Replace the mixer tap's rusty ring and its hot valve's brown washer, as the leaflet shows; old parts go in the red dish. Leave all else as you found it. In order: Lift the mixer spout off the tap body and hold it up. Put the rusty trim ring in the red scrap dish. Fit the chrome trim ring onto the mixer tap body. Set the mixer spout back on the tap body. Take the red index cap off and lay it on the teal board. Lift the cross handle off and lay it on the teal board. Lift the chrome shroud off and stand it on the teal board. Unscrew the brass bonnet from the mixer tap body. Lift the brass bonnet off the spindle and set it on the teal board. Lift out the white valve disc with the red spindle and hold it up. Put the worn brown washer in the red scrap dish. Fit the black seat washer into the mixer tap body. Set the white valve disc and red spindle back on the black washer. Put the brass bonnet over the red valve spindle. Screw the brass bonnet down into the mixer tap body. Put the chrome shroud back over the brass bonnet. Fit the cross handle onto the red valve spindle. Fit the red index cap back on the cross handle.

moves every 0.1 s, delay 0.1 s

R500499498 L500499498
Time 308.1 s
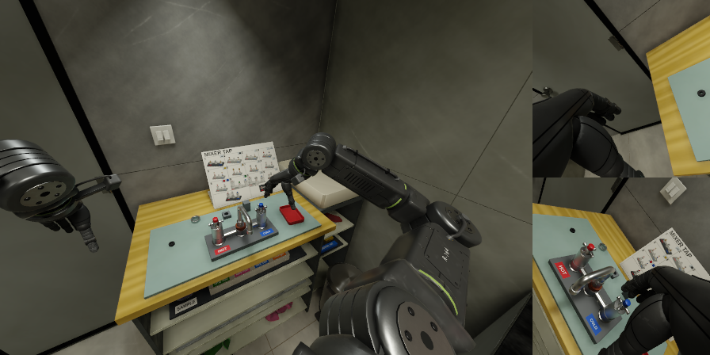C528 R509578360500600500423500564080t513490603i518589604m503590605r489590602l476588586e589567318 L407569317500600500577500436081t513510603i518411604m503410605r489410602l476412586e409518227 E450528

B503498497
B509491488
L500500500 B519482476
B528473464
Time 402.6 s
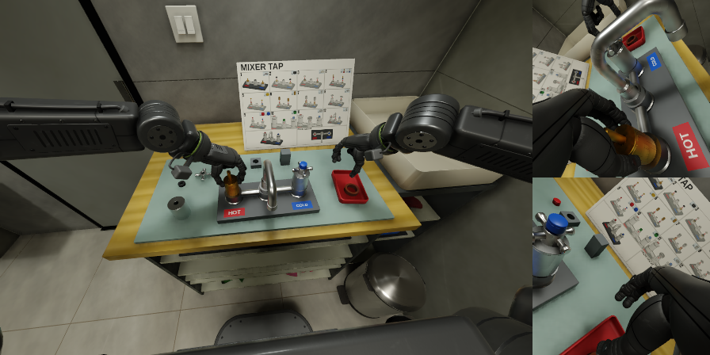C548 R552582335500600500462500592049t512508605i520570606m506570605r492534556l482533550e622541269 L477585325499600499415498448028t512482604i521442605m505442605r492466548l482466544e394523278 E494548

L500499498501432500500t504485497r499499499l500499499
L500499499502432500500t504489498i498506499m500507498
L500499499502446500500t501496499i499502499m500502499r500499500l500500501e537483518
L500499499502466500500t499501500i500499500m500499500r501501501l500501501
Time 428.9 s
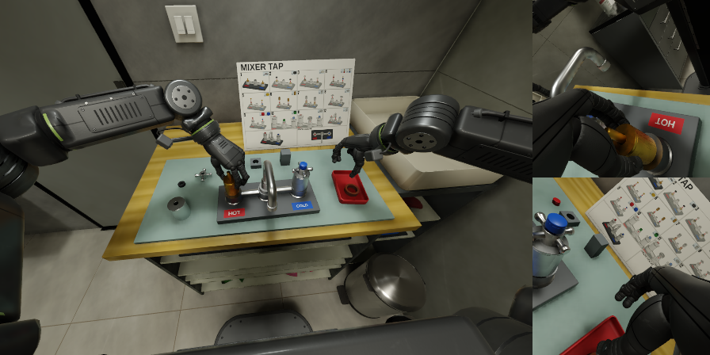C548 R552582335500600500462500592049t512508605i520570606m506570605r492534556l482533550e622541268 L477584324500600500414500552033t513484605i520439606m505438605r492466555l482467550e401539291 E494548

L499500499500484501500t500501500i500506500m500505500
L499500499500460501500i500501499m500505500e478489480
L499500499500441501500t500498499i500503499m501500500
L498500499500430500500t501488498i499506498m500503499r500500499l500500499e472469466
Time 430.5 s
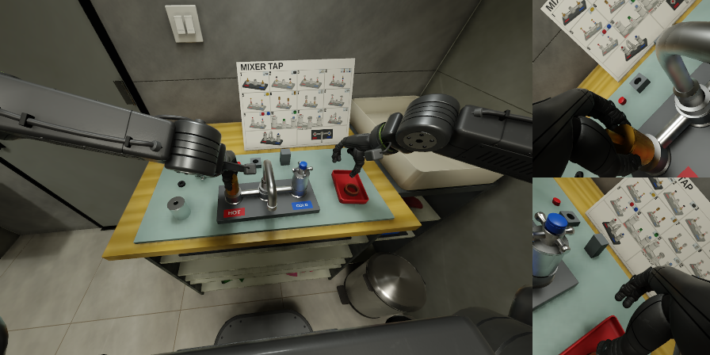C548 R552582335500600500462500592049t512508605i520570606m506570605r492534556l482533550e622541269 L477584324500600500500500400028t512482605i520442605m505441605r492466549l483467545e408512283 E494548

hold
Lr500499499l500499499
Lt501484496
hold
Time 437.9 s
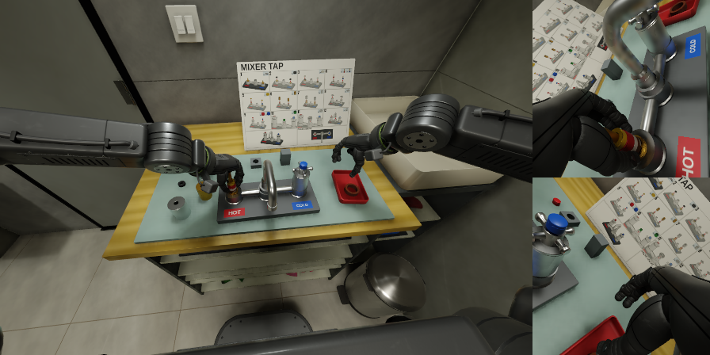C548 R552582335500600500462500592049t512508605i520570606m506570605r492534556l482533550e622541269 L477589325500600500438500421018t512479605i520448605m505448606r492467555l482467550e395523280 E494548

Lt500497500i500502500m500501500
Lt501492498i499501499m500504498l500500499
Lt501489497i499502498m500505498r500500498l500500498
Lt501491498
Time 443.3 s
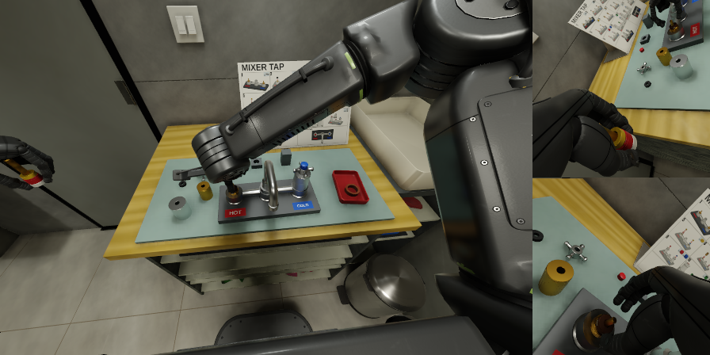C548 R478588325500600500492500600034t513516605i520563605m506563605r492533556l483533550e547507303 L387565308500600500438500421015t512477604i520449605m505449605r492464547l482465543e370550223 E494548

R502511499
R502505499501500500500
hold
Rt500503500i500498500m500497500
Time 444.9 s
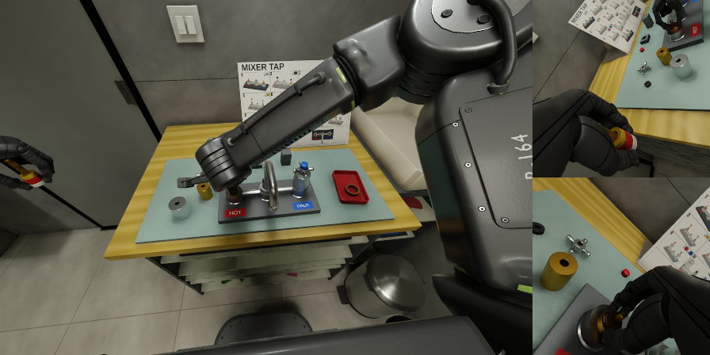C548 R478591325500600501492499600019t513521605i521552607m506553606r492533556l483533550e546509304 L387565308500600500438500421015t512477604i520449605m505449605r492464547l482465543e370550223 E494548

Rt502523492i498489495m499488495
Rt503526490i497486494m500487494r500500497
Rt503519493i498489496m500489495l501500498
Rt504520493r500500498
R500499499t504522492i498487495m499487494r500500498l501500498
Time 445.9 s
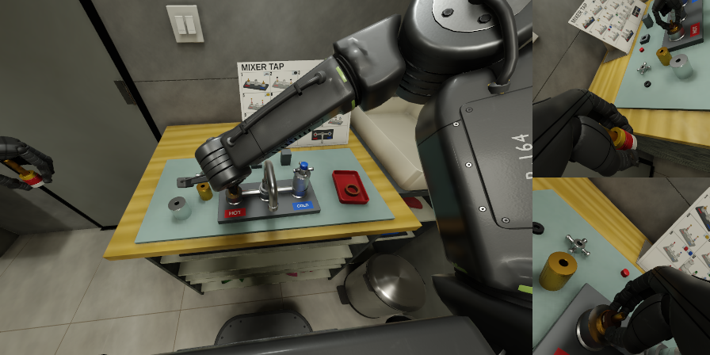C548 R478591325500600501492500600014t511524604i520551605m506551606r492533550l483533545e546509304 L387565308500600500438500421015t512477604i520449605m505449605r492464547l482465543e370550223 E494548

R501485498
R501486499
R500486499
R500484499
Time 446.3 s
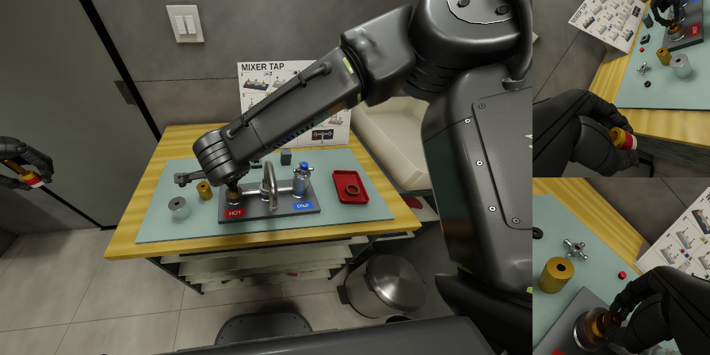C548 R478588325500600500492500600013t511524604i520551606m506549605r492533549l482533544e547507303 L387565308500600500438500421015t512477604i520449605m505449605r492464547l482465543e370550223 E494548

R500486499t506527489m498487493r500501499l500501499
hold
hold
Rt503527489m500491496r499501499l500501500
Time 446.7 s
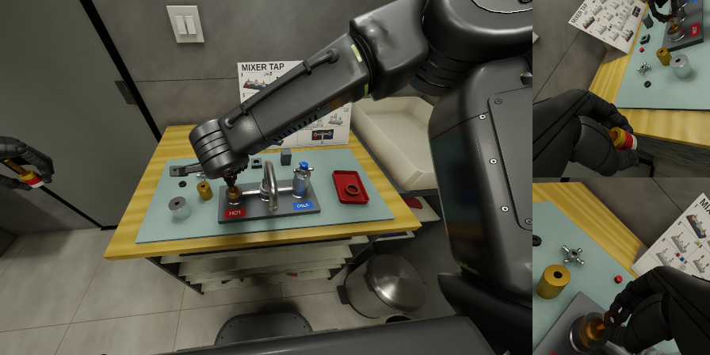C548 R478584325500600501492499600013t514524604i519552606m505547604r492534548l482533543e548506302 L387565308500600500438500421015t512477604i520449605m505449605r492464547l482465543e370550223 E494548

hold
hold
R502492499500498500500t500524491i499488496m500493497r500501499l500501499
R502482499500496500500t499521492i499490496m500494497e508493494
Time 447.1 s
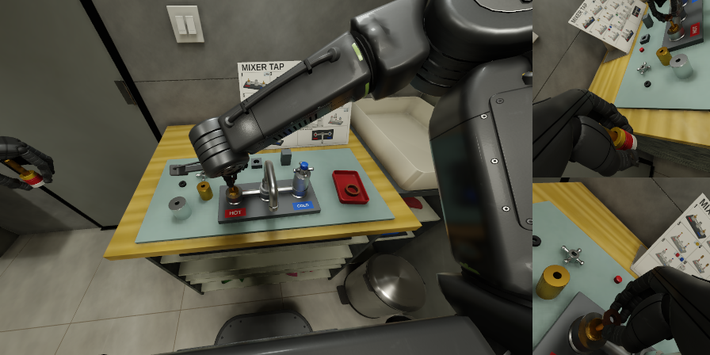C548 R478583325500600501492499600013t515524604i519552606m505547604r491534548l482534543e548506302 L387565308500600500438500421015t512477604i520449605m505449605r492464547l482465543e370550223 E494548

R505466499500492500500t499519494i499491497m499495498r500501499e519488490
R510453500500487500500t500517494i498490496r500501500e530486487
R520445503500484500500t501515495i498490497e544487486
R530445505500482500500t501514496e555493486 Li499508497m500505498
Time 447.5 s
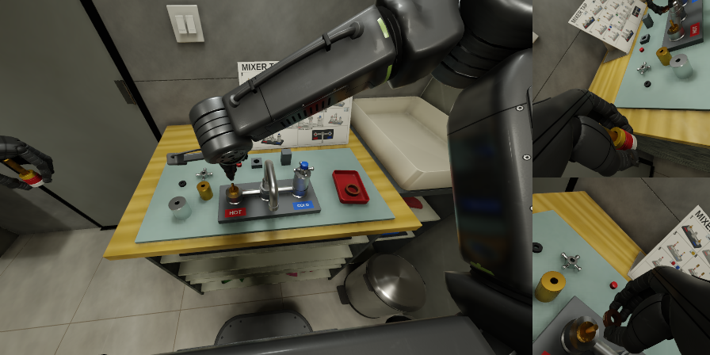C548 R479575325500600500484500599013t512524604i520552606m505549605r492535547l482535542e554502299 L387565308500600500438500421015t512477604i520449605m505449605r492464547l482465543e371550223 E494548

R544454508500481500500i499491497e565502486
R554466511500480500500t501513496m501494497e571512486
R562482512500480500500e575523485
R566495513500480500500m500495497e573532484
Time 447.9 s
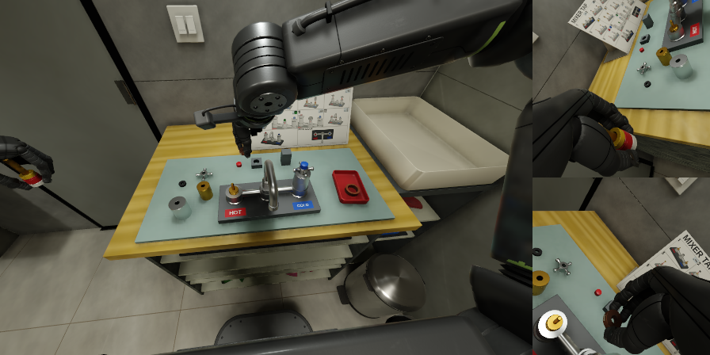C548 R490559328500600500464500593014t512524604i521552605m504549605r492536547l482535542e574502295 L387565308500600500438500421015t512477604i520450605m505449605r492464547l482465543e370550223 E494548

R567508513500480500500e569539483
R566515513500480500500i498493498e564543481
R565522513500481499500e557545479
R564526513500481499500e551547477
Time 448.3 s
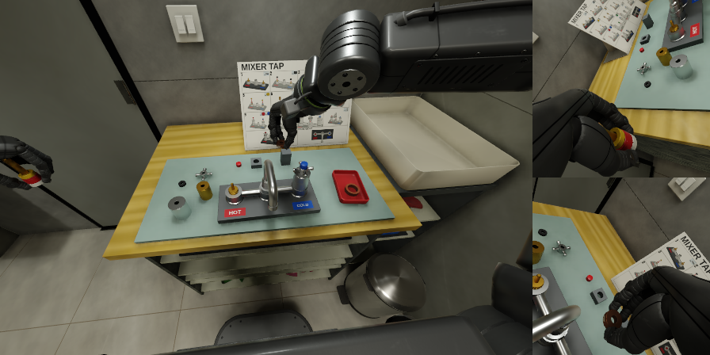C548 R511559332499600500444499583014t512523604i521551605m505549605r492536547l482535542e597513289 L387565308500600500438500421015t512477604i520450605m505449605r492464547l482465543e370550223 E494548

R563529512500480499500e544546475
R562532512500480500500e537543474
R560535512500480500500e530540476
R558537512501480499500e524536478
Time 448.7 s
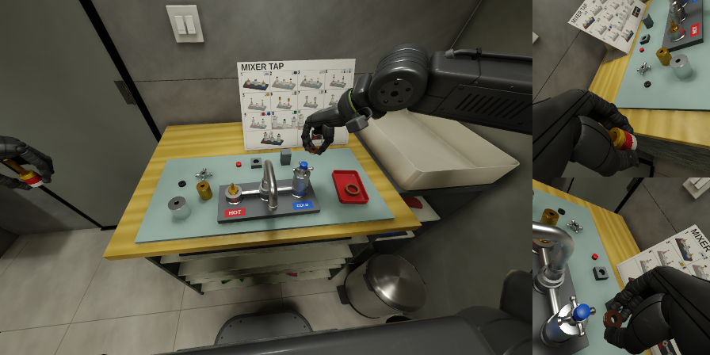C548 R531568336500600500428500569014t512524604i520552606m505549605r492536547l482535542e612528281 L387565308500600500438500421015t512477604i520450605m505449605r492464547l482465543e370550223 E494548

R556539512501480499500e519532481
R555541511501480499500e514526484
R552543510500481499500
R548544509500482499500
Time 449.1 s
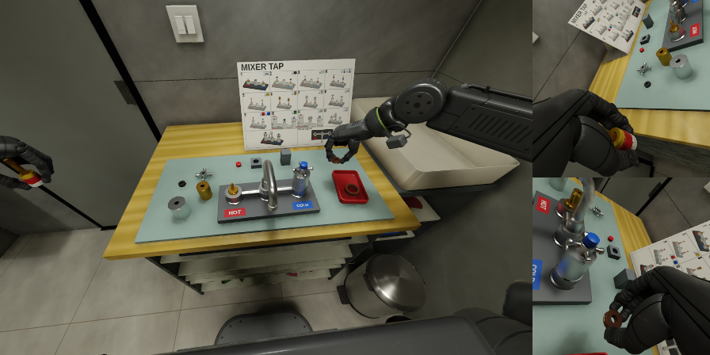C548 R549581340500600500414500552014t512524604i520552606m505549605r492536547l482535542e619539274 L387565308500600500438500421015t512477604i520450605m505449605r492464547l482465543e370550223 E494548

R536538507501485500500
R524530504501488500500 Lt503487497
R513518502
hold
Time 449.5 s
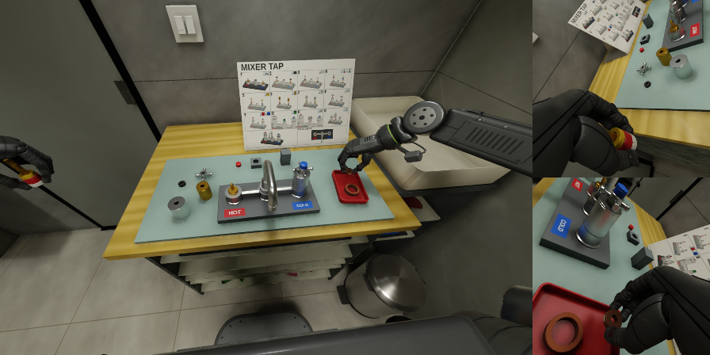C548 R562594343499600500407499536014t512524604i520552606m505549605r492536547l482535542e621544273 L387565308500600500438500421015t512477604i520450605m505449605r492464547l482465543e370550223 E494548

hold
hold
hold
R500506498
R501513497499499499500
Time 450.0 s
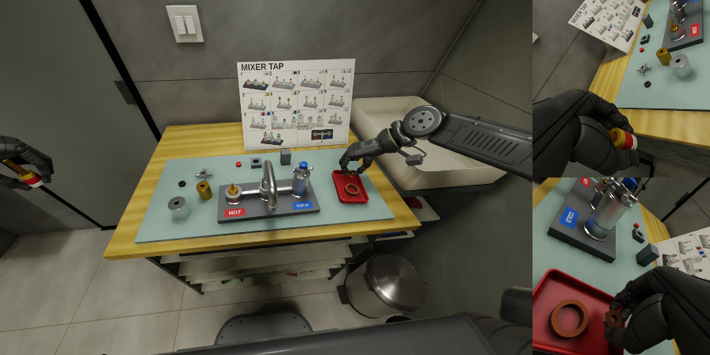C548 R564596344500600501406500533014t512524604i520552606m505549605r492536547l482535542e621545273 L387565308500600500438500421015t513477605i520450605m505449605r492464547l482465543e370550223 E494548

R501518497
R501518498
R500514499500500500500
R500513499t501510498i499494498m500496499
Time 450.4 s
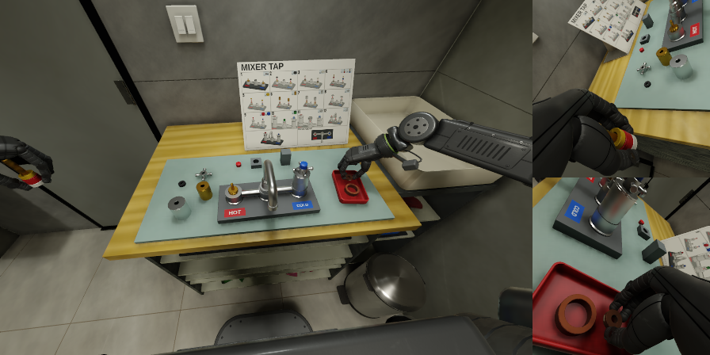C548 R564601343501600500405501532014t512524604i520552606m505549605r492536547l482535542e620546273 L387565308500600500438500421015t513477605i520450605m505449605r492464547l482465543e370550223 E494548

Rt500503499i500498499m500499499
Rt500499500i500501500m500501500
R501503499500499500500t500499500m500501500
R501502499t500499500i500503501m500502500
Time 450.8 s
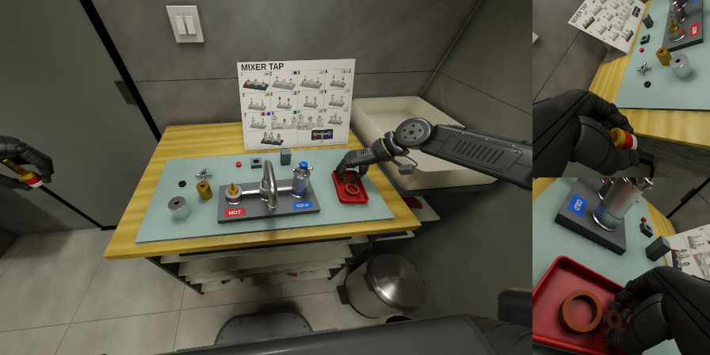C548 R564604343500600500405500532016t512522604i520552605m505550605r492536547l482535542e621547274 L387565308500600500438500421015t513477605i520450605m505449605r492464547l482465543e370550223 E494548

R501497499t500498500i500504501m500503500
R501490499t501495500i500509500m500508500r500499501l500499501
R499480499t501495500i500511500m500508500r500498503l501498502
R497473499t501498500i500506499r500499505l500499503
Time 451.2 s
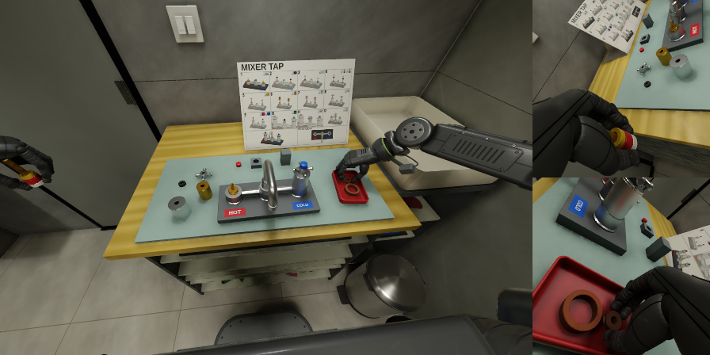C548 R564603343500600500405500531022t512520604i520555606m505553605r492536547l482535543e620547274 L387565308500600500438500421015t513477605i520450605m505449605r492464547l482465543e370550223 E494548

R489475499t500501500i500501500m501503500l500499503e498489502
R483482499t500502500r500500502l500499505
R480493499r500500502
R482500499i500499500
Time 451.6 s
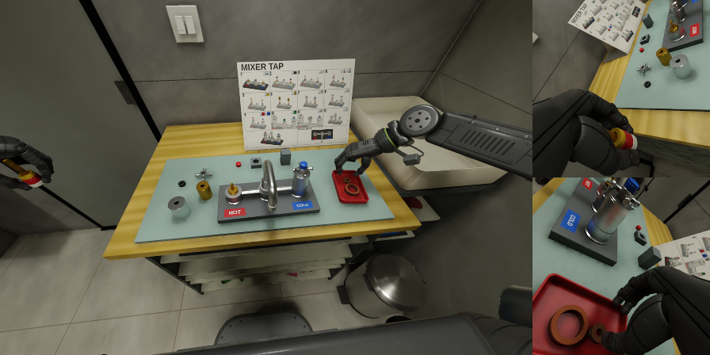C548 R561595343500600500405500531029t512518604i520561605m505560605r492534552l482533546e620544274 L387564308500600500438500421015t513477605i520450605m505449605r492464547l482465543e370550223 E494548

R488503498r500500502 Lt501487496i498508497
Rr500500502l500500501
hold
R500500499
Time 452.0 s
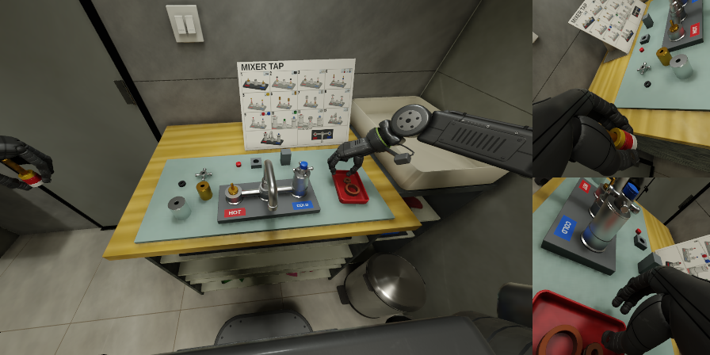C548 R556596343500600500405501531028t512519604i520560605m506560605r492534554l482533549e619543276 L387565308500600500438500421015t512477605i520450605m505449605r492464547l482465543e370550223 E494548

Rr500500501
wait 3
Rt500497501i499504501m499497499
Rt500488502i498514502m499486489
Rt500478500i496523500m499480475
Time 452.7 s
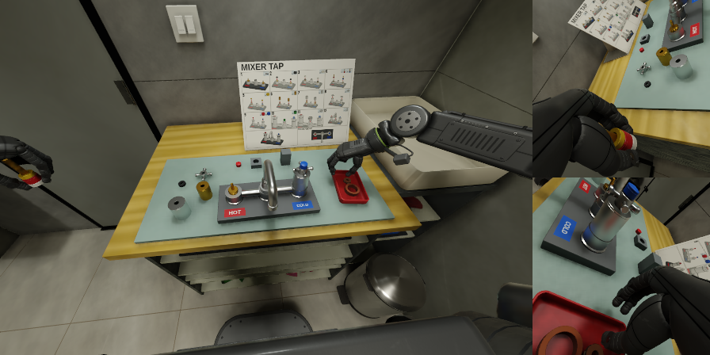C548 R556596343500600500405500531030t512517605i520562606m505558604r492534555l482533550e619543276 L387564308500600500438500421015t512477604i520450605m505449605r492464547l482465543e370550223 E494548

Rt500475498i495524497m500481463
Ri495516496
Rt500490498
Ri498503499m501499495
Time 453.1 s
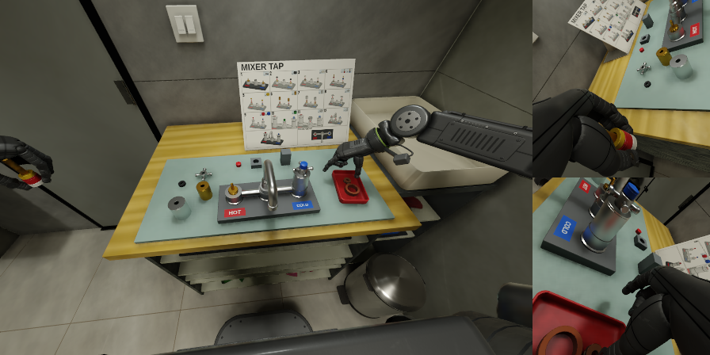C548 R556596343500600500405500531057t512492604i514587604m505537567r492534555l482533550e619543276 L387564308500600500438500421015t512477604i520450605m505449605r492464547l482465543e370550223 E494548

Rm500500496
hold
R500496499t501508501i500491500
R499488499t501512497i500483491
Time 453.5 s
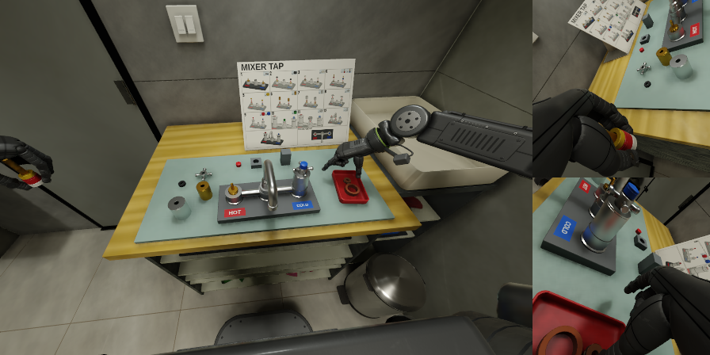C548 R556596343500600500405500531060t512490603i513589604m505536563r492534555l482533550e619543276 L387564308500600500438500421015t512477604i520450605m505449605r492464547l482465543e370550223 E494548

R495476499500501500500t500515490i500483488
R486462499t500512487i500488488
R474453499500502500500t500510489i501490494
R460453499500502500500t501511494i501491498e485475517
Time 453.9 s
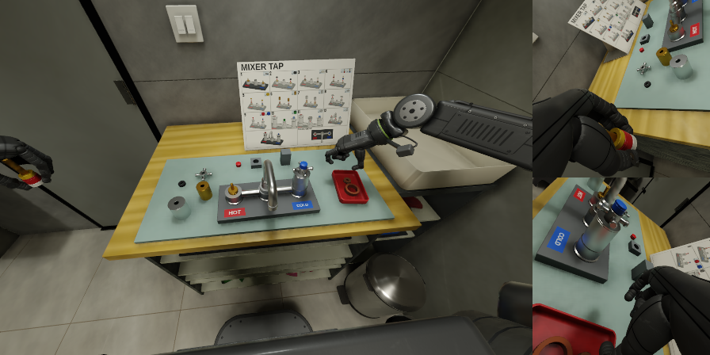C548 R554588343500600500405500532033t513507594i513569592m505536562r492534555l482533550e618542277 L387564308500600500438500421015t512477604i520450605m505449605r492464547l482465543e370550223 E494548

R448459498500503500500t501509498i501496500
R440468498t500504499i500497500
R435476498501503500500t500502500
R433484498t500501500e465475531
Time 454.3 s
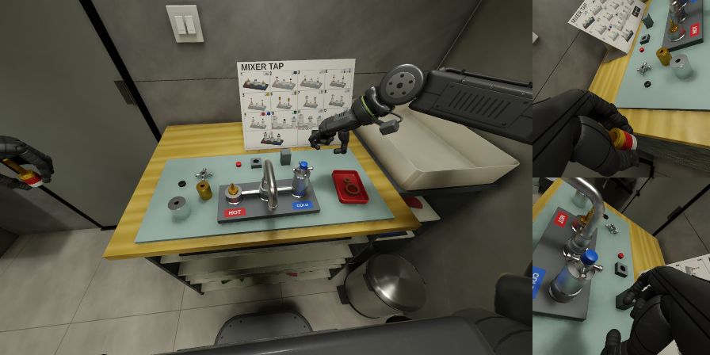C548 R537575343501600499406501535020t514516590i514562591m505536562r492534555l482533550e613534283 L387565308500600500438500421015t512477604i520450605m505449605r492464547l482465543e370550223 E494548

R431490497501502501500e460475532
R430495497500502501500i501497500l501500500e456476531
R430499497500503501500t500501500i500499500e452479531
R430503498500503501500i500501500e448481529
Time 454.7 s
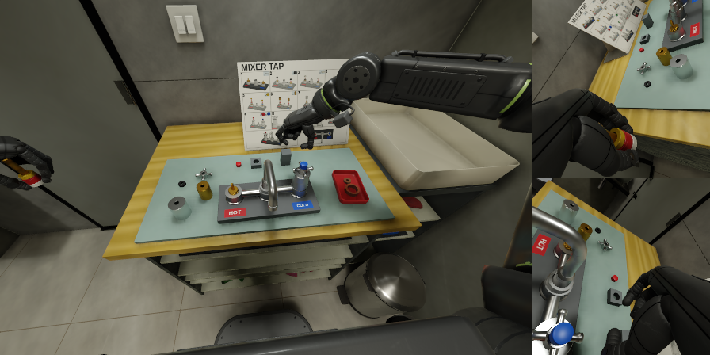C548 R515572343501600500407501537018t514517591i514560591m505536562r492534555l482533550e601525293 L387565308500600500438500421015t512477604i520450605m505449605r492464547l482465543e370550223 E494548

R431505498500503501500i500501500e445483527
R431508498i500501500
R431510498501502501500
R432513498501502501500
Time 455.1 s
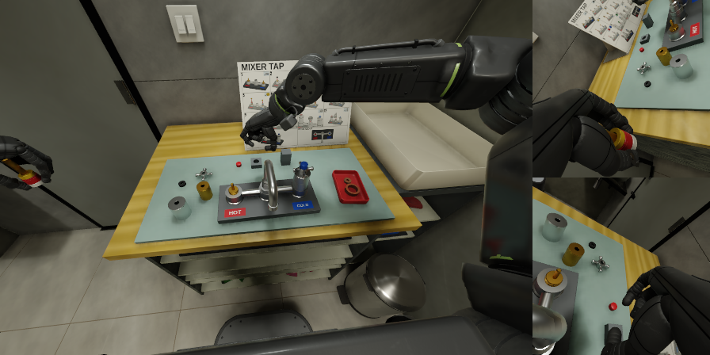C548 R493573342501600499408502540018t514518591i514561591m505536562r492534555l482533550e583519302 L387565308500600500438500421015t512477604i520450605m505449605r492464547l482465543e370550223 E494548

R432515498501503501500e436496516
R433517497501503501500e434499513
R433519498501503501500e433504510
R434522498501503501500e433510507
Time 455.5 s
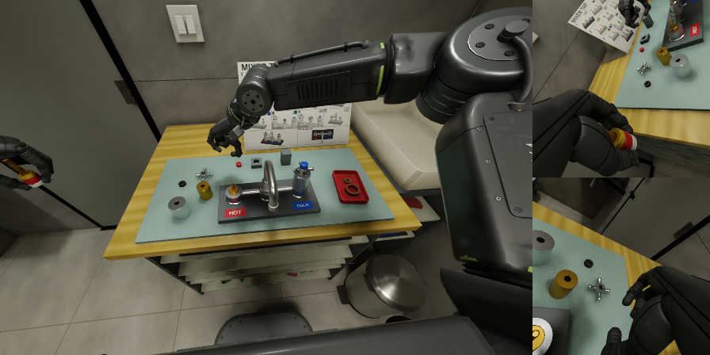C548 R471578342501600500410501543018t514518591i514561591m505536562r492534555l482533550e563518308 L387565308500600500438500421015t512477604i520450605m505449605r492464547l482465543e370550223 E494548

R435525498e433516505
R437528498501503501500e436525504
R440532499e442539505
R445538499501503501500e448552505
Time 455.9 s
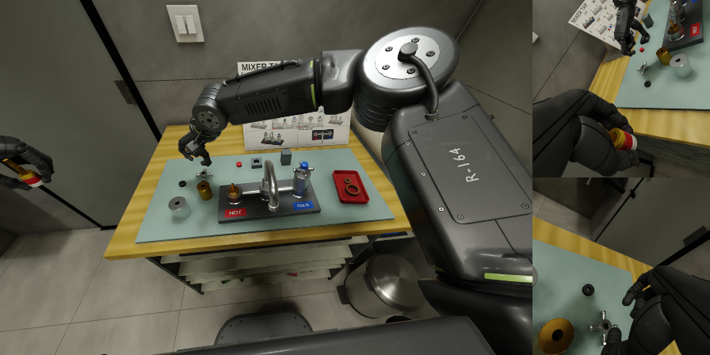C548 R449586341501600500411501545018t514518591i514561591m505536562r492534555l482533550e542522310 L387565308500600500438500421015t512477604i520450605m505449605r492464547l482465543e371550223 E494548

R455539499e459555503
R470536499500502501500e471549502
R484527499e484536501
R494516500e491523501
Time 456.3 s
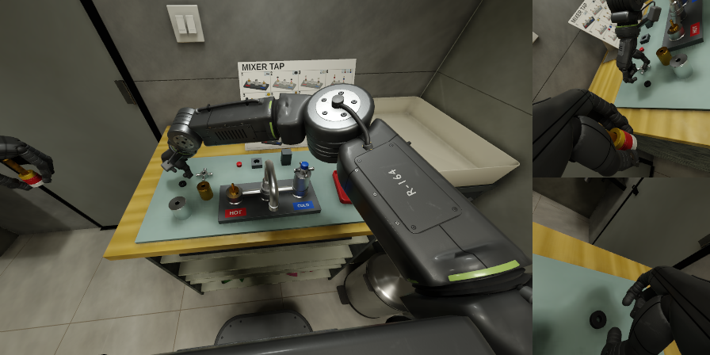C548 R435598341501600499412501547018t514518591i514561591m505536562r492534555l482533550e528537312 L387565308500600500438500421015t512477604i520450605m505449605r492464547l482465543e371550223 E494548

R499508500501501501500
hold
hold
hold
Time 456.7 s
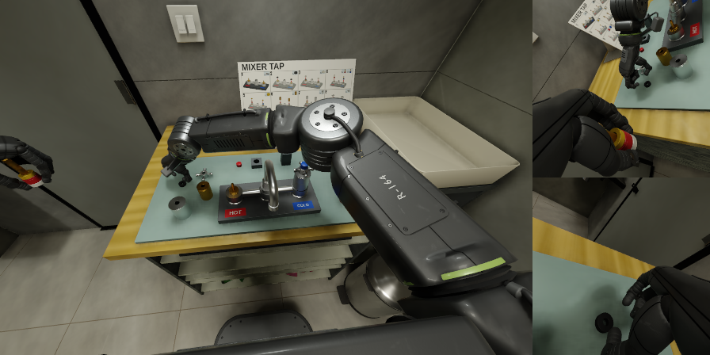C548 R434601341500600500412500548018t514518591i514561591m505536562r492534555l482533550e526543312 L387565308500600500438500421015t512477604i520450605m505449605r492464547l482465543e371550223 E494548

R502509498e499510501
R503517496e502518502
R503521496e502522502
R502518497e500522502
